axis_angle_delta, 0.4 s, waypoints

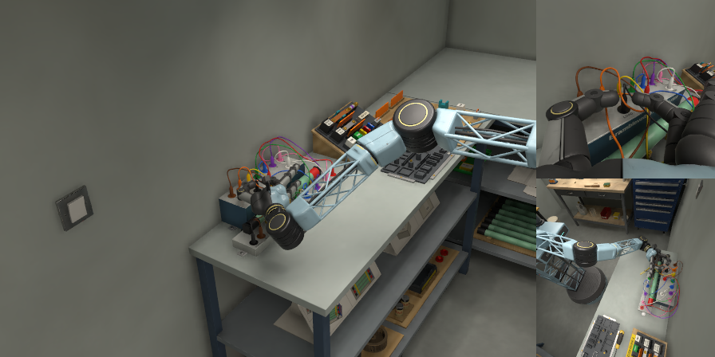R 1010 57 137, 74 -68 0, -68 -74 1, 19, tips 0 -22 158, 30 124 157, 0 20 160, -30 126 156. Base. Camera 131 1331 1099, 47 -71 -52, -85 -51 -7

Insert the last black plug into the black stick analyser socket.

position: -1.7 1.6 5.2; rotation: -0.62 -0.77 -0.17 0.2; gripper: 1.9; thumb: 0.0 0.0 -0.1; index: 0.0 0.1 0.0; middle: 0.0 0.0 0.0; ring: 0.0 0.0 0.0
base: 0.0 0.0 0.0
